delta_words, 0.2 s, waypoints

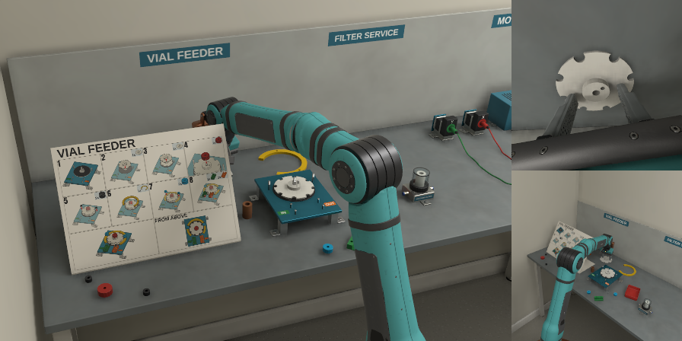R -105 993 1590, -17 95 26, -83 0 -56, 60. Camera 1012, 1 53 85, 100 -2 0

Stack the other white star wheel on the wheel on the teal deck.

R right 0 close 33
